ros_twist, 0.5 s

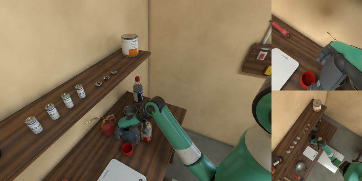R 508 -40 155, 0 10 -99, 99 13 1, 82, tips 22 7 153, 30 109 154, 5 109 154. Camera 241 287 786, 41 -68 -61, -87 -48 -5

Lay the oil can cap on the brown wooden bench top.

twist: {linear: {x: 0.032, y: 0.006, z: -0.118}, angular: {x: -0.21, y: 0.06, z: 0.40}}
gripper: {position: 0.082}
thumb: {thumb_x: 0.000, thumb_y: 0.000, thumb_z: 0.000}
index: {index_x: 0.000, index_y: 0.000, index_z: 0.000}
middle: {middle_x: 0.000, middle_y: 0.000, middle_z: 0.000}
